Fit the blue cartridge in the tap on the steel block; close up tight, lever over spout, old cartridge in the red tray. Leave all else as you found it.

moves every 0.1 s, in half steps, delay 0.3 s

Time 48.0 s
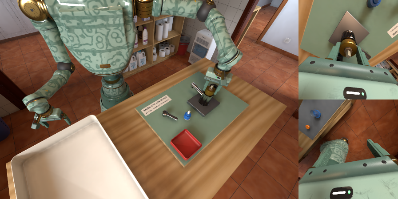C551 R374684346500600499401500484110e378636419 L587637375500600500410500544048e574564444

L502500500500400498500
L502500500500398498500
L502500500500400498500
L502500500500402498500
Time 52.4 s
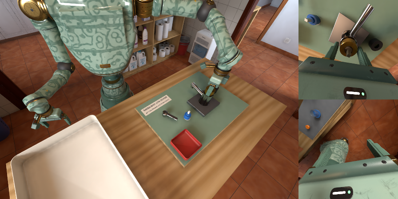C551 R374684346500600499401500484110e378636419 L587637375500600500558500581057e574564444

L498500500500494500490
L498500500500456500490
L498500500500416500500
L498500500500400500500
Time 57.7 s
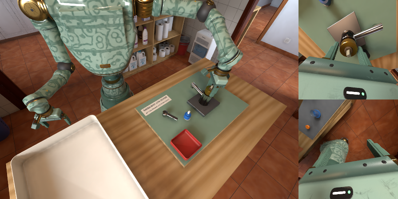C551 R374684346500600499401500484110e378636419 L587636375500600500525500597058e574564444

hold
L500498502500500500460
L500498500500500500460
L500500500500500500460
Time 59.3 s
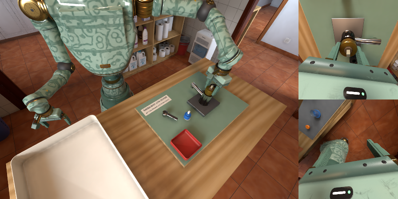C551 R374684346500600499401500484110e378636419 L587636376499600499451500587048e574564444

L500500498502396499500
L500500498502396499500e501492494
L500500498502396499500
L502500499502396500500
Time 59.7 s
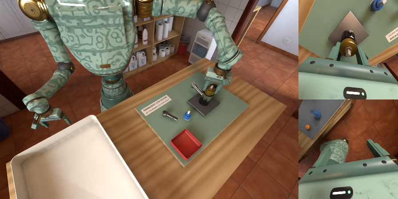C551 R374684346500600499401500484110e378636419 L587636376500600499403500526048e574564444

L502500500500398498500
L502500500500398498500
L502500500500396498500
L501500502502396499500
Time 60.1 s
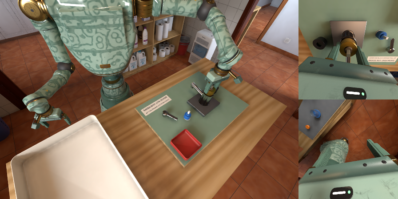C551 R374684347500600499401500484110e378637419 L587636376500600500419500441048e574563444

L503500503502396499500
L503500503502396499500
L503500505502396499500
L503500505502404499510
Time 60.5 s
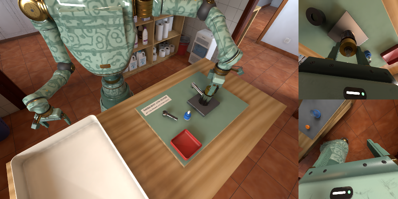C551 R374684346500600499401500484110e378637419 L587636376500600499486499401048e574563444

L503502505502440499509
hold
L500500502502498500500
L500498500500508500500
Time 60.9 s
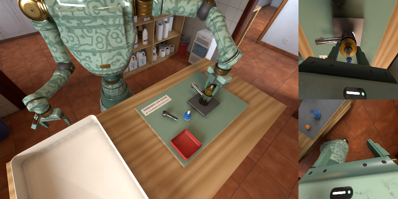C551 R374684346500600499401500484110e378637419 L588636376500600499555499416057e574563445

L498498500500544500500
L498500500500584500500
L499500498500600502500
L500498498500604502500
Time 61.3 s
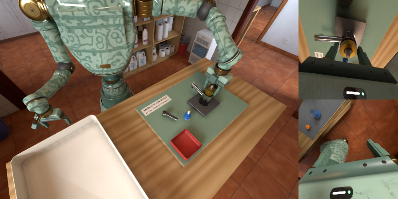C551 R374684346500600499401500484110e378637419 L588636376500600500552500415057e574563444

L500498500500604500500
L498498500500602500500
L498500500500604500500e501494496
L499500498500604500500
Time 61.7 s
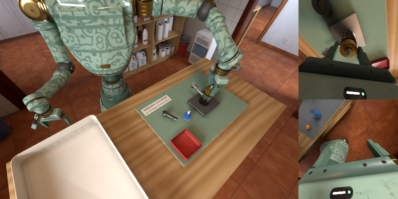C551 R374684346500600499401500484110e378637419 L588636376500600500479500402057e574563444

L500498498500604500500
L500500502500602500500
L500498502500604502500
L498498501500604502500
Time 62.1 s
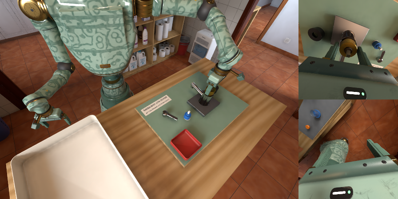C551 R374684346500600499401500484110e378636419 L587636375500600500416500446057e574563444

L498498500500604500500
L500498500500604500500
L500500500500604500500
L500500500500604500500
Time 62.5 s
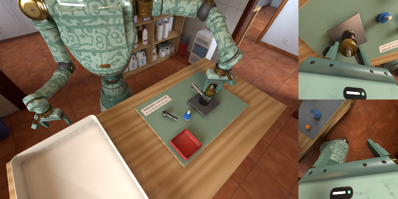C551 R374684346500600499401500484110e378636419 L587636375500600500403500523057e574563444

L500498502500604500500
L500498502500602500500
L500500500500604502500
L500500500500604502500
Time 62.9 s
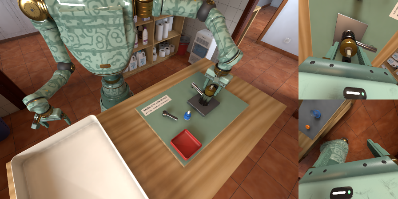C551 R374684346500600499401500484110e378636419 L587636375500600500440500580057e574564444

L500498500498604500500
L500498502498596500500
L500500502500558500500
L500500500500520500500
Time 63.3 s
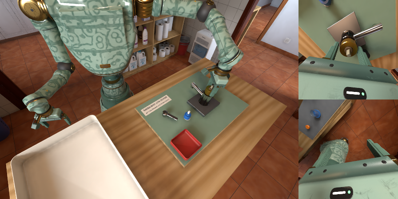C551 R374684346500600499401500484110e378636419 L587636375500600500525500597057e574564444

hold
L500498500500500500460
L500498502500498500460
L498500500500498500490
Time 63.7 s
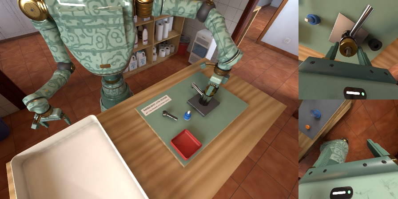C551 R374684346500600499401500484110e378636419 L587636375500600500558500582057e574565444

L498500500500500500490
L498500500500500500490
hold
hold
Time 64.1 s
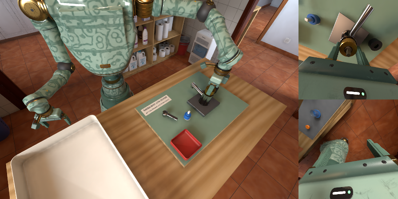C551 R374684346500600499401500484110e378636419 L587636375500600500557500582048e574565444

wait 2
L498498500500456500500
L498498500500412500500
L498498500500398500500
L498498500500396500500
L498498500500394500500
L499498498500394498500
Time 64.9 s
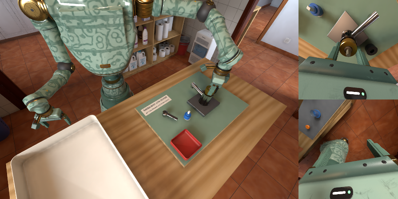C551 R374684346500600499401500484110e378636419 L587636375500600500519500598048e574565444

L499498498500396498500
L499498498500396500500
L499498498500394500500
L500498498500394500500
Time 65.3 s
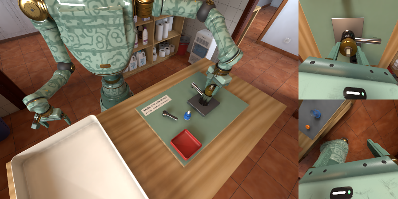C551 R374684346500600499401500484110e378636419 L587636376500600500443500582048e574565444

L500498498500396498500
L500498498502396499500
L500498498502394500500
L500500498500394498500
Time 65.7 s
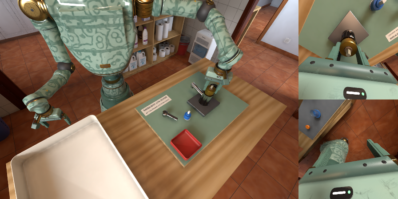C551 R374684346500600499401500484110e378636419 L587636376500600500404500526048e574564445

L502500499500394498500
L502500499500396498500
L504500501500396498500
L504500501502396499500e501494496
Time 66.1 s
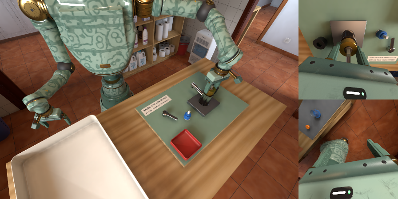C551 R374684346500600499401500484110e378636419 L587636376499600500419499442048e574564444

L503500503502394499500
L503500503502394499500
L505500505502394499500
L505500505502402499510
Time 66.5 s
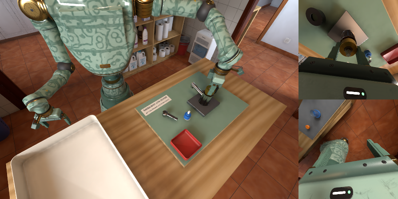C551 R374684346500600499401500484110e378636419 L587636376499600499485499401048e574564445

L505500505502440499509
L505500505502478499500
hold
hold
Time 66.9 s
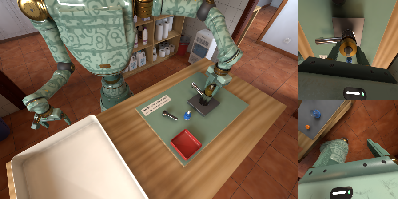C551 R374684346500600499401500484110e378636419 L587636375500600499554499416048e574563445

hold
L501500502502508500500
L498500500502544500500
L498500500500582500500
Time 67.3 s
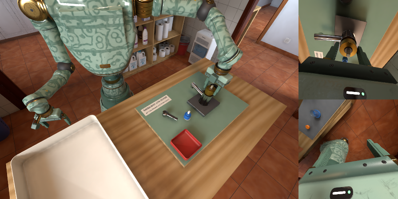C551 R374684346500600499401500484110e378636419 L588636376500600499558499419057e574563445

L498498500500600500500
L500498498500604500500
L499500498500604500500
L499500498500604502500
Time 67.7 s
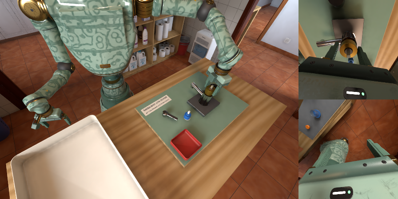C551 R374684346500600499401500484110e378636419 L588636376500600500519500402057e574564445

L500498500500604502500
L500498500500604500500
L498500500500602500500
L498498500500602500500e501496496
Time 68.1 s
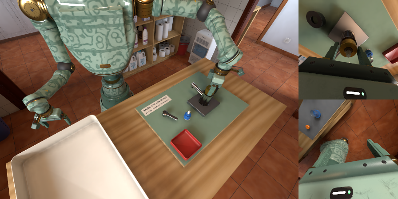C551 R374684346500600499401500484110e378636419 L588636375500600500443500418057e574564444

L500498502500604500500
L500498500500604500500
L500500500500604500500
L498500500500604502500
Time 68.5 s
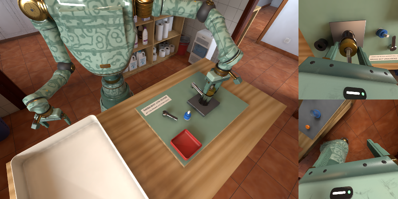C551 R374684346500600499401500484110e378636419 L587636375500600500401500483057e574564444

L498498501500602502500
L500500502500604500500
L500500502498604500500
L500500502500604500500
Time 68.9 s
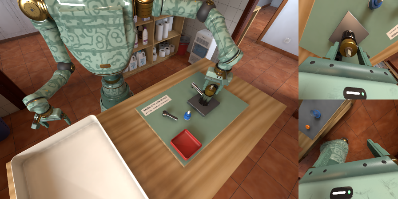C551 R374684346500600499401500484110e378636419 L587636375500600500414500550057e574565444

L500498502500604500500
L500500502500604500500
L500500502500604500500
L498500500500596502500
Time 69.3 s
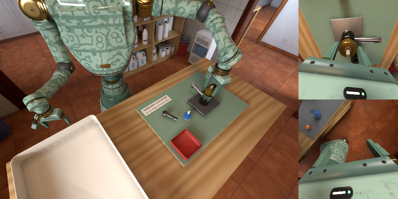C551 R374684346500600499401500484110e378636419 L587636375500600500485500599057e574565444

L498500500500558502500
L500498500500520500500
hold
L500500500498500500460
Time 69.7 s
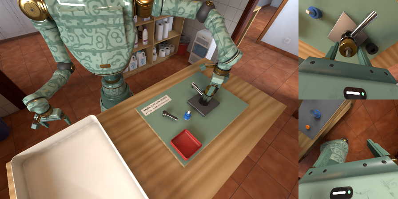C551 R374684346500600499401500484110e378636419 L587636376500600500550500587057e574565444

L500500500498500500460
L500500500500500500460
L500500500500500500490
L500500500500492500490
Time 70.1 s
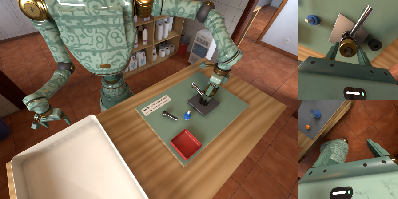C551 R374684346500600499401500484110e378636419 L587636376500600500558500582048e574565445

L500498500500456500490e501494496
L500498500500418500500
L500498500500402500500
L500498500500400500500
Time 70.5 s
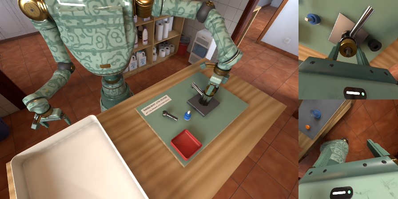C551 R374684346500600499401500484110e378636419 L587636376500600500552500586048e574565445

L500496500500400498500
L500496500500398498500
L500496500500398498500
L502496500502398499500
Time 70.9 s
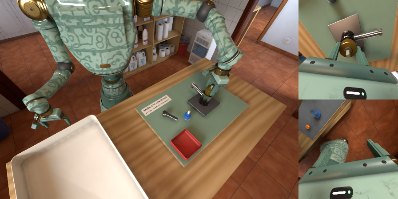C551 R374684346500600499401500484110e378636419 L587636375500600500471500596048e574565444

L502496500502398499500
L502496500502400499500
L502496500502400499500
L502496500502400499500
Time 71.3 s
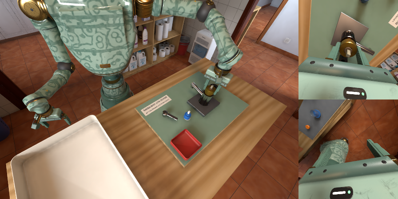C551 R374684346500600499401500484110e378636419 L587636375500600499417500556048e574565444

L502496500502400500500
L502496500502398500500
L501496502502398500500
L501496502502400500500
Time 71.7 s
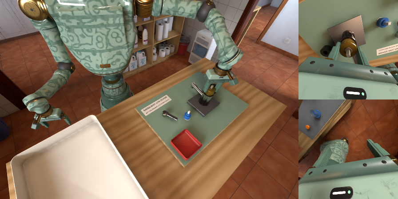C551 R374684346500600499401500484110e378636419 L587636375500600499404500473048e574565444

L501496502502400500500e502490499
L501496502502398500500
L501496504502398500500
L501496504502406500500
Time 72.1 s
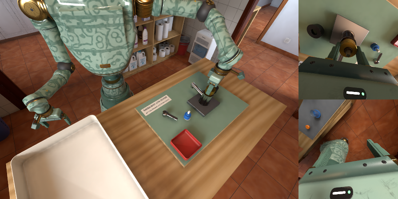C551 R374684346500600499401500484110e378636419 L587636375500600499450499413048e574564444

L501496502502442499500
L500494502500480498500
hold
hold
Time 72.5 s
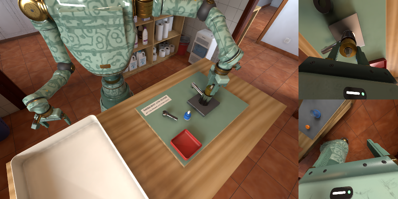C551 R374684346500600499401500484110e378637419 L588636376500600500512500401048e574563444

hold
L500486502
L500472500
L500448500
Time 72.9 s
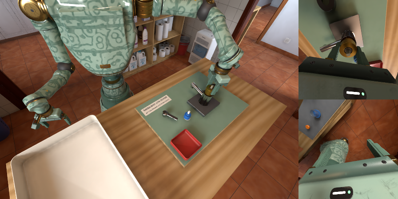C551 R374684346500600499401500484110e378637419 L588635376500600500513499401048e574563445

L494432500
L473440500
L447460497
L422480497
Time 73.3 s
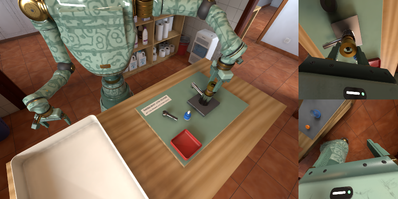C551 R374684346500600499401500484110e378637419 L587625376500600499513499401048e574561446

L408494496
L404506497
L404520497
L414542497
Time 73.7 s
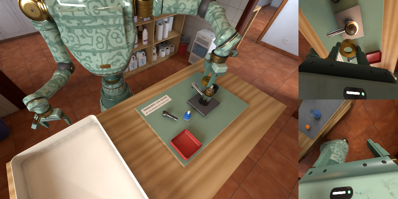C551 R374684346500600499401500484110e378637419 L574620375501600500513499401048e574560447

L433564498
L455582499
L473592500
L487596501
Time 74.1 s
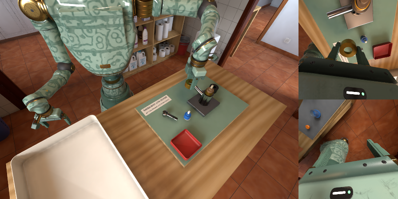C551 R374684346500600499401500484110e378637419 L553629374500600500513500401048e574563442

L498596501
L501588502
L501576502
L500556500
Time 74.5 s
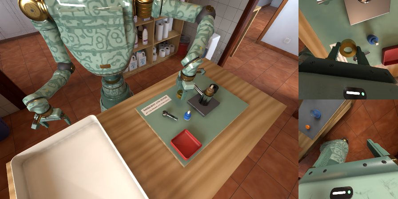C551 R374684346500600499401500484110e378637419 L550650374500600500513500401048e573570437

L500536500e495508486
L502516500
hold
hold
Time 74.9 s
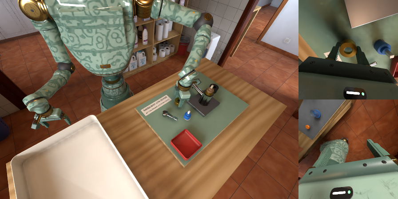C551 R374684346500600499401500484110e378636419 L550663374500600500513500401048e571574434

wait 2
L500500502500500500510
L500500502500500500507
hold
L500498500
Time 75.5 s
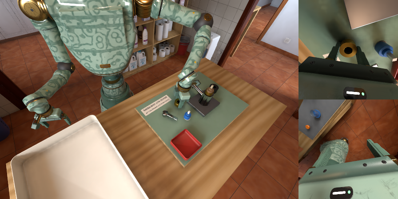C551 R374684346500600499401500484110e378636419 L550664374500600500513500401048e571574433

L500498500500500500507
L500496500
L500492500
L500468500
L500444500500502500500
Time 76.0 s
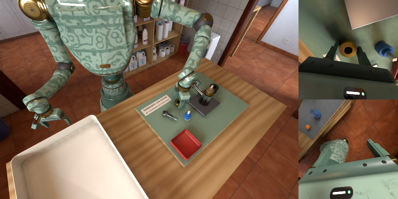C551 R374684346500600499401500484110e378636419 L550664374500600500513500401062e571574434

L500430500500512500500
L500428502502524500470
L500428502502532500500
L500430500500534500500
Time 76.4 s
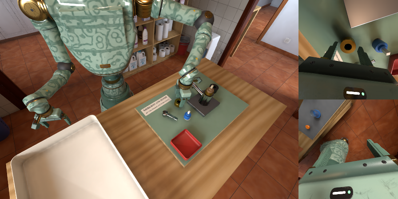C551 R374684346500600499401500484110e378636419 L550657374500600500512500401062e572572436

L504430499500534500500
L510430500502536500500
L518432500502536500500
L527438500500534500500
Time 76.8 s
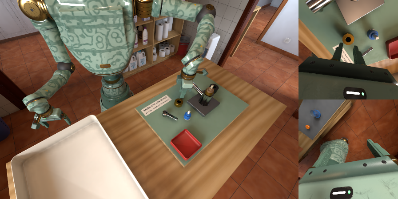C551 R374684346500600499401500484110e378636419 L550641374500600500490500400032e573566439

L539448501500534500500
L551456502500534500500
L561470503502534500500
L565484504502536500500
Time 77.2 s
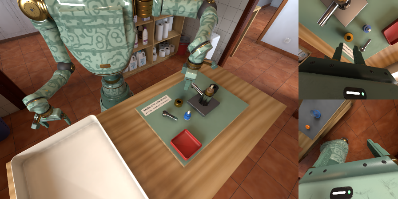C551 R374684346500600499401500484110e378636419 L554626374500600500464500407032e574563443

L569492503500534500500
L569498503500534500500
L569500503500534500500
L567502502498530500500
